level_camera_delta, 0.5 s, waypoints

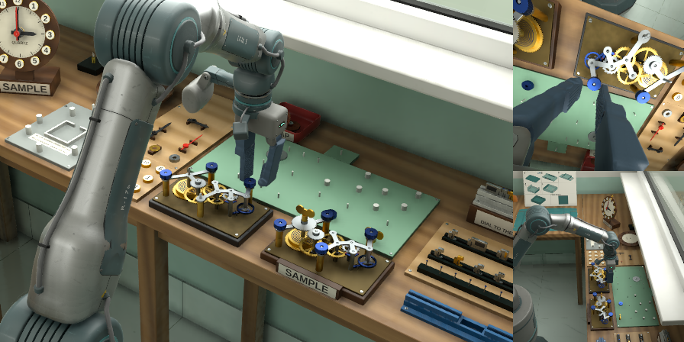R 28 876 1279, 0 100 0, -84 0 54, 27. Base. Camera 934, 3 56 83, 100 -5 0

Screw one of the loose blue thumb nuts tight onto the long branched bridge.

R492510484500452500500 B500500500
